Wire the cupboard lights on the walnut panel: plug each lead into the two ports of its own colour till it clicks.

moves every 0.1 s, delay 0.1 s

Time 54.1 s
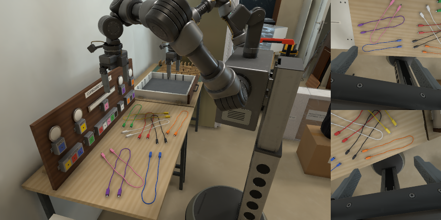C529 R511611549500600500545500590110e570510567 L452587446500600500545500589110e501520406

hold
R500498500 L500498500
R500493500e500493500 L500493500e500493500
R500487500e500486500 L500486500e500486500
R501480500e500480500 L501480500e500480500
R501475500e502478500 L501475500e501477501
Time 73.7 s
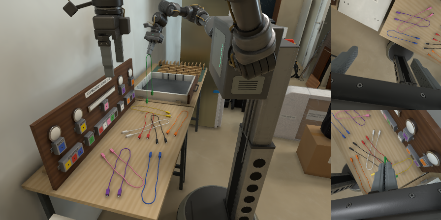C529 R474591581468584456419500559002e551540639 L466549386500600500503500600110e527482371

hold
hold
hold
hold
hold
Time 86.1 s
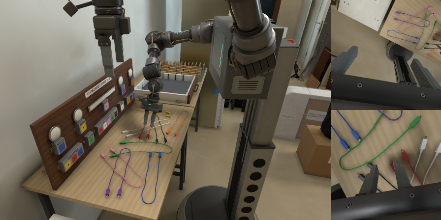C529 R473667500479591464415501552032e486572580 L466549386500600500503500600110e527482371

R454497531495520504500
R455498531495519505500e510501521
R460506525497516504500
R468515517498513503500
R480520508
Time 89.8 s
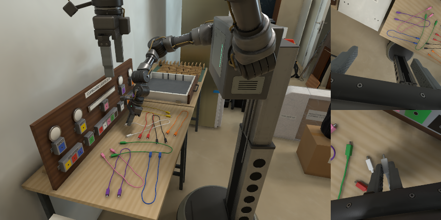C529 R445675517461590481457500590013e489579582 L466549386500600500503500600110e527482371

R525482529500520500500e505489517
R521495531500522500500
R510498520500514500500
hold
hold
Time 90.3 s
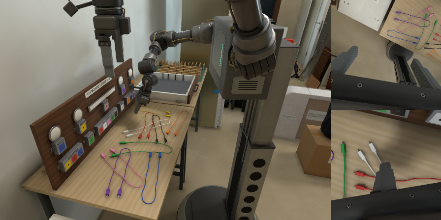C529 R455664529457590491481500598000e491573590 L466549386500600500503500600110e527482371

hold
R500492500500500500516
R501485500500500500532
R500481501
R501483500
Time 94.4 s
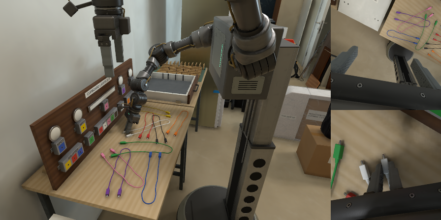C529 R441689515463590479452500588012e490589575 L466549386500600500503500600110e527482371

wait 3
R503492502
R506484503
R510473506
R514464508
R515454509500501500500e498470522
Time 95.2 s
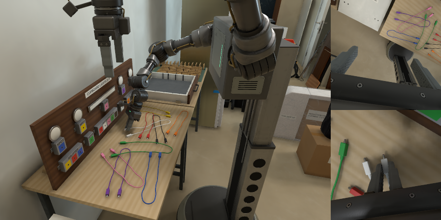C529 R443683516462590480452500588012e490586579 L466549386500600500503500600110e527482371

R516452511500503500500e498467521
R520465520500512500500
R522483529500522499500
R518494536500527499500
R512497539501529500500
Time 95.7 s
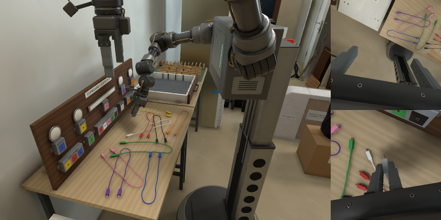C529 R453665524459590485467500594012e492575591 L466549386500600500503500600110e527482371

R503498541501528500500e503496508
R495498541500528500500e502493507
R486499540500525500500
R481502536501521500500
R475508527501513500500
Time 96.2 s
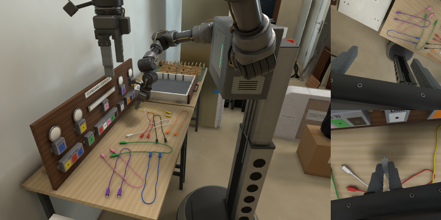C529 R454664545457590506515501599012e494573596 L466549386500600500503500600110e527482371

R472514515500506500500
R475514508
R481510505
R490505502
hold
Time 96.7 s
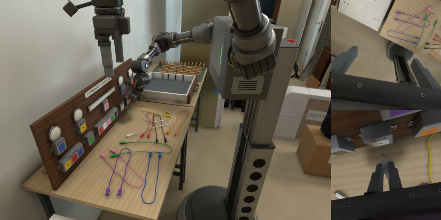C529 R442669553459590512527500596012e494576595 L466549386500600500503500600110e527482371

R500500499
hold
hold
R497500501
R494500502500500499500
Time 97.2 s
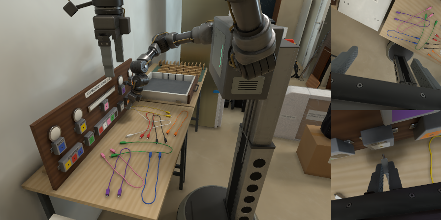C529 R441670554459590511527500596012e494576594 L466549386500600500503500600110e527482371

R491500502
R489500503
R488500503e497497496
R488500503e497496496
R487499504
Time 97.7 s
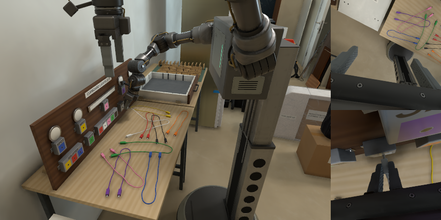C529 R437670555460591511527500596012e493576593 L466549386500600500503500600110e527482371

R484500505
R487501503
hold
hold
R490501503
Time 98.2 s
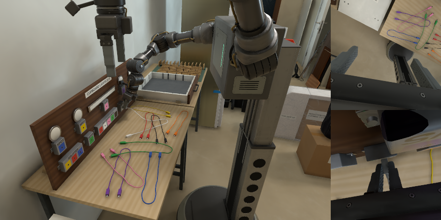C529 R435670555461591511527500596012e492575592 L467548386500600500503500600110e527482371

hold
R492501502
R496501501
R499501501
R501501500
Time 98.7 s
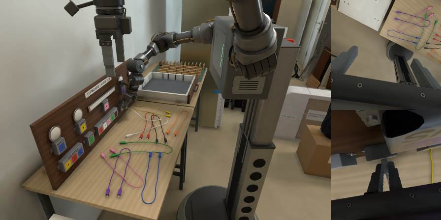C529 R435670555460591512527500596012e493575592 L466549386500600500503500600110e527482371

R502501499
hold
hold
hold
hold
R502500499500500500520
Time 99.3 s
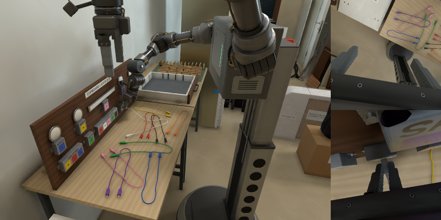C529 R435670555459590512527500596012e493576592 L466549386500600500503500600110e527482371

hold
hold
R501500500
hold
hold
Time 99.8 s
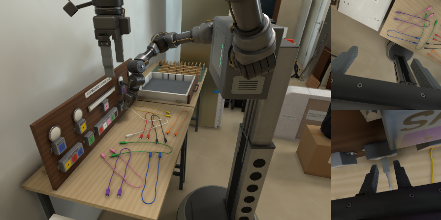C529 R435670555459590512527500596032e493576592 L466549386500600500503500600110e527482371

R504498500
R511493498
R521486494
R533479490500499500500e502489510
R536480480500493500500e500489506
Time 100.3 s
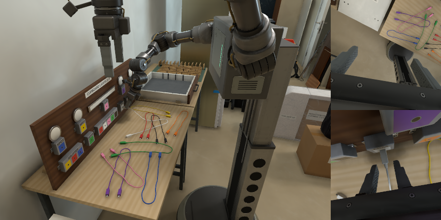C529 R441666553459590512527500596032e494575594 L466549386500600500503500600110e527482371

R530489468500483501500e499496499
R522499459500475501500e498502495
R515504456500472501500e498506494
R510504456500471502500e498506494
R507505456499470502500e498506493
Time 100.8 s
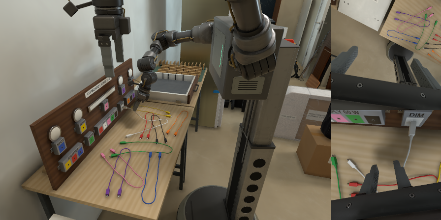C529 R453663535456590497492500600032e493573595 L466549386500600500503500600110e527482371

R505505457499469502500e497504492
R502504458499470502500
R498508461499472502500
R495516467499477501500
R494522477499485501500
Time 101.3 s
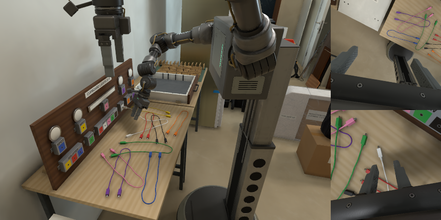C529 R453666514460588474444499583032e491576589 L466549386500600500503500600110e527482371

R495522488
R497516496
R499508500
hold
hold
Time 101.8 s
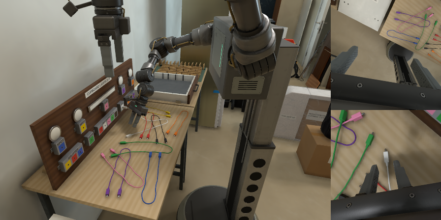C529 R451674509462587469437500577032e491582585 L466549386500600500503500600110e527482371

hold
R499505498501501499500
R497511496501503497500
R495518494502505497500e495508480
R492522493502506497500e496510478
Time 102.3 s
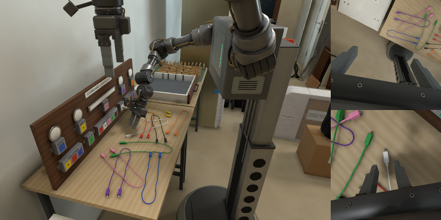C529 R451677508464589471439501579032e491584583 L466549386500600500503500600110e527482371

R492523493502504498500e498512479
R493521494
R494518496501501499500
R495515497
R497508498500500500500
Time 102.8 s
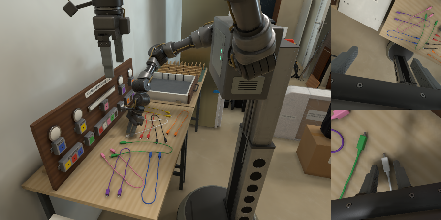C529 R447688505465591476443500582032e490590573 L466549386500600500503500600110e527482371

R499503499
hold
R500500501500500500468
hold
hold
hold
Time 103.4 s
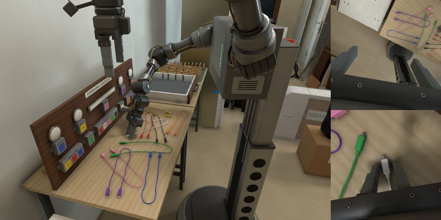C529 R446689505465590475443500582022e490591571 L466549386500600500503500600110e527482371

hold
hold
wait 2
R503493502
R506485504
R509473506
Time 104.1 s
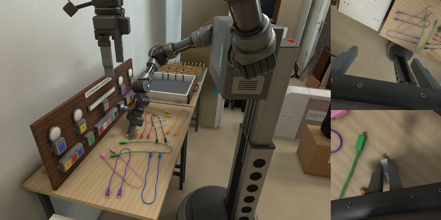C529 R447688506465590475443500582012e490591572 L466549386500600500503500600110e527482371

R512465508e496476519
R513456509500501500500e495469520
R511453508500503500500e495468516
R499465499500513500500
R487481489500524499500
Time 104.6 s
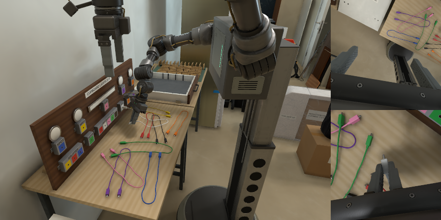C529 R452668509464590476446500584012e488578581 L466549386500600500503500600110e527482371

R480493482501531499500
R478497480501532500500
R478498481501533500500e491503446
R478497482500532500500
R477498484500530500500
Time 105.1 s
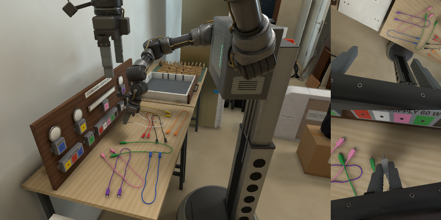C529 R442664501458591498497500600012e483578562 L466549385500600500503500600110e527482371

R477502488500526500500
R474508496500516501500
R472513503e504511483
R476514507e504512494
R482511506
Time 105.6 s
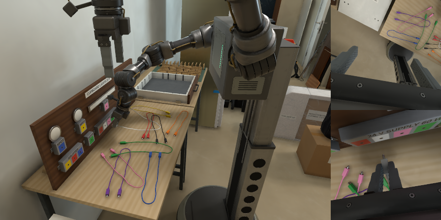C529 R429668498459591512527500596012e483581542 L466549385500600500503500600110e527482371

R490506504
R497502501500500500500
hold
R500499499
hold
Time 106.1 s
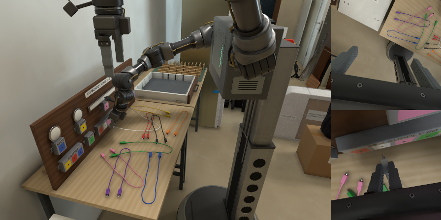C529 R425670500459591511527500596012e484583541 L466549386500600500503500600110e527482371

R498500501
R496500502
R493500503
R490499503
R488500503
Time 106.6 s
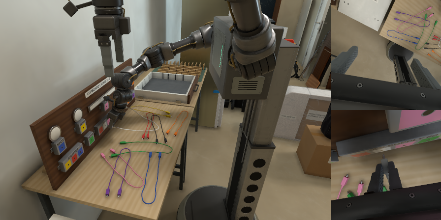C529 R423670500459591511527500596012e484583540 L466549386500600500503500600110e527482371

R488500502
R489500503
R486500503
R485500504
hold
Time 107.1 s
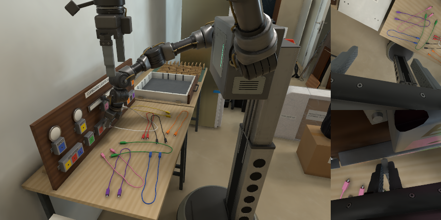C529 R419670501461591511527500596012e484583537 L467548386500600500503500600110e527482371

hold
hold
R493500502
R497500501
R499500500
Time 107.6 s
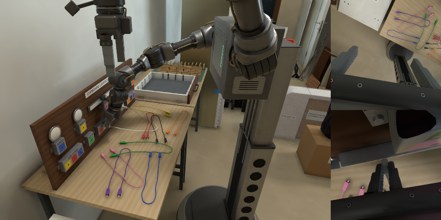C529 R419670501460591511527500596012e484583536 L466549386500600500503500600110e527482371

R501500499
hold
R501500500500500500500
hold
hold
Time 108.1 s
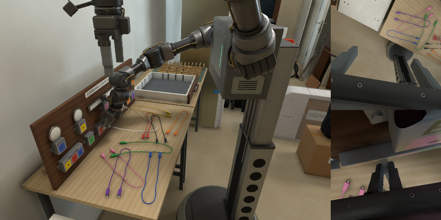C529 R419670501459591511527500596012e484583538 L466549386500600500503500600110e527482371

hold
R502500499500500500520
hold
hold
hold
hold
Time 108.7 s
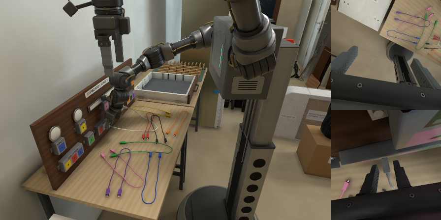C529 R420670501459591511527500596032e484583538 L466549386500600500503500600110e527482371

R499500501
R502498500
R508494498
R518488496
R528482493e496492512
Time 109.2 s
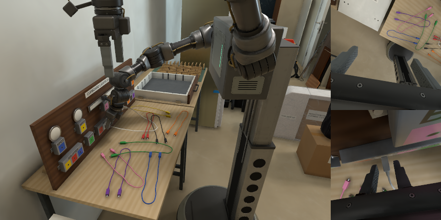C529 R421669501459591511527500596032e484583539 L466549386500600500503500600110e527482371

R535484488500497499500
R540494483500490497500
R539504480500486495500
R533510481500485495500
R524511484500487496500
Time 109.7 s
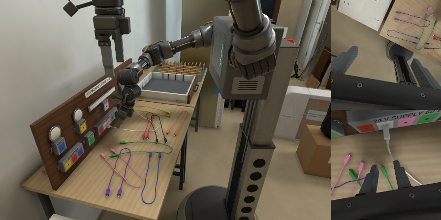C529 R438664493461592506516500599032e483582544 L466549386500600500503500600110e527482371

R517509488499490497500
R509505493499494498500
hold
R502501499
R501500500
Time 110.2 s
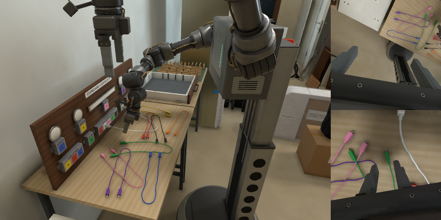C529 R446668488464593500501500600032e484585545 L466549386500600500503500600110e527482371

hold
R500501500
R499506501500499501500
R498512501501497503500
R497520502500496504500e503508502
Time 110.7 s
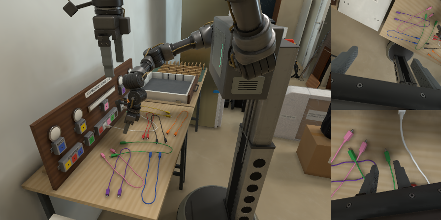C529 R446670488464593500500500600032e484585545 L466549386500600500503500600110e527482371

R495526501500496505500
R494527502500497504500
R495525501
R494522500499499501500
R494520499
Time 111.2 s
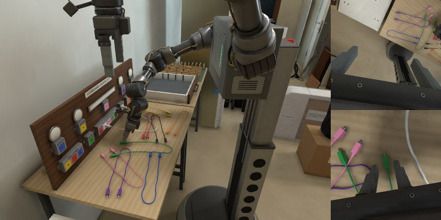C529 R443682489459591499495499600032e487591545 L466549386500600500503500600110e527482371

R495518500
R496515500
R498509500
hold
hold
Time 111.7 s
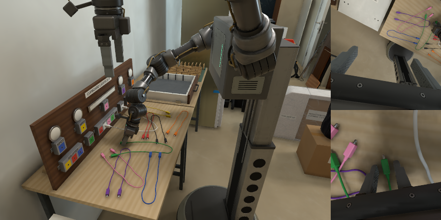C529 R441689489458591498494500600032e489596542 L466549386500600500503500600110e527482371

R500499500500500500468
hold
hold
hold
hold
hold
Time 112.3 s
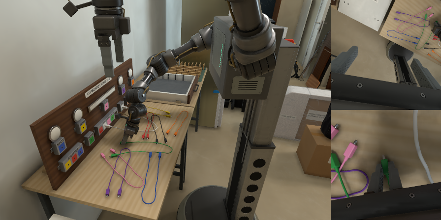C529 R441689489458591498494500600012e489596542 L466549386500600500503500600110e527482371

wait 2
R503493500
R507485501e495492507
R511475502e492486510
R514466502e491483512
R516456501e491480511
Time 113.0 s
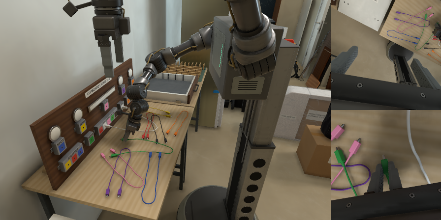C529 R444682489458591498494500600012e487593545 L466549386500600500503500600110e527482371

R514453505501501500500e491478510
R504463521501507500500e493482516
R493479539500513500500e497489524
R487491552500517500500e500494531
R484496554500518501500e501495530
